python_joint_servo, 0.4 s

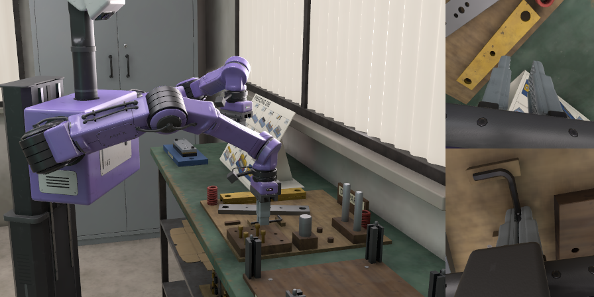R joints 113 -15 44 63 -21 -73 45, 523 82 808, -1 -1 -100, 49 -87 0, 6. L joints 97 73 105 123 53 135 -118, 400 281 988, 1 0 -100, -87 50 -1, 24. Torso joints 655. Base. Camera 794 -1401 1404, -24 94 -25, 97 25 0
right.servo_j([1.964, -0.253, 0.774, 1.095, -0.360, -1.274, 0.789])
right.gripper.move(0.006)
left.servo_j([1.698, 1.271, 1.827, 2.143, 0.923, 2.365, -2.064])
left.gripper.move(0.024)
torso.move(0.655)
base.move(0.000, 0.000, 0.000)

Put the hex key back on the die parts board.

right.servo_j([1.962, -0.254, 0.774, 1.092, -0.360, -1.276, 0.789])
right.gripper.move(0.022)
left.servo_j([1.684, 1.243, 1.829, 2.100, 0.907, 2.352, -1.967])
left.gripper.move(0.033)
